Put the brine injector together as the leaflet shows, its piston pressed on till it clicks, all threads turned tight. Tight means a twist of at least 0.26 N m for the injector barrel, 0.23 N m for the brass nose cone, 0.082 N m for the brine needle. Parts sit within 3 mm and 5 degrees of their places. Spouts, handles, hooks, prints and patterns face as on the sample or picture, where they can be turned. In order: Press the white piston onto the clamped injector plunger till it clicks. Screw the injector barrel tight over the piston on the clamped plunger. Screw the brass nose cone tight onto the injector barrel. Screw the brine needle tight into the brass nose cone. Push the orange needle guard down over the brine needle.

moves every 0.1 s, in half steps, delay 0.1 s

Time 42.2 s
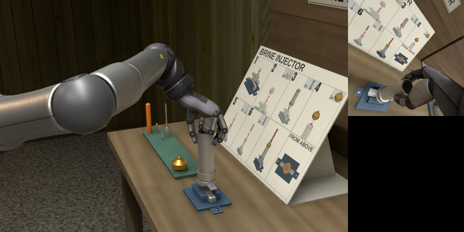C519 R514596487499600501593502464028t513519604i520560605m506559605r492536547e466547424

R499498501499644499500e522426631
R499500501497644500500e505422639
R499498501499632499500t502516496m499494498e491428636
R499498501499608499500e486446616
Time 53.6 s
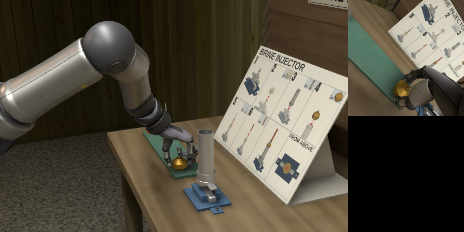C519 R499623521499600500594500533033t513516604i520561605m506561605r492534552e470537451

R500446497500446500500m499493498r500500498
R500436494501434499500t501513498i499492499r500500498
R503430489501428499500t501515497m500492497r500500498
R505428485501424499500i499492498r500500498e477510423
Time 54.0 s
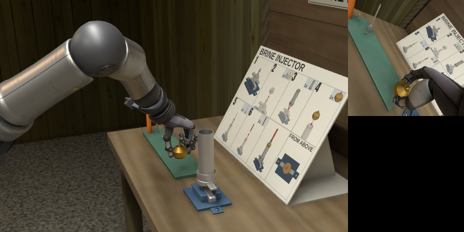C519 R499612519499600500575500567032t513515605i520560606m505561605r492534550e466535439

R509428480499422499500m500493498r500500498e489542419
R512428475499420499500t501516497r500501498
R514430468499416499500
R514432459500410500500
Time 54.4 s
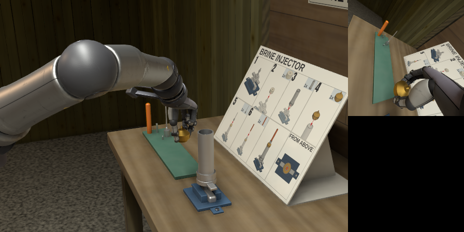C519 R502600514500600499535501594032t512515605i520560605m505561605r492535548e465543426

R517432454501406499500
R520434448501404499500r500501499
R523438443500404500500
R524446438500404500500
